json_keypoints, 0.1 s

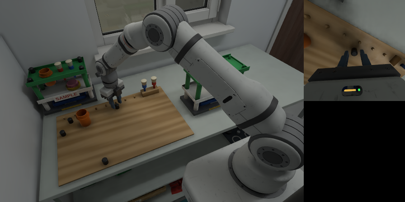R 618 318 39, -1 -1 -100, 52 -85 0, 36. Base. Camera -70 375 674, 68 -25 -69, -38 -92 -5
{"arm": {"points": [618.9, 318.9, 158.8, 603.7, 341.9, 38.7, 632.9, 294.3, 38.9]}, "base": [0.0, 0.0, 0.000]}

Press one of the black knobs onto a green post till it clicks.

{"arm": {"points": [618.1, 319.3, 150.5, 603.0, 342.4, 30.4, 632.2, 294.8, 30.6]}, "base": [-0.1, 0.0, 0.000]}
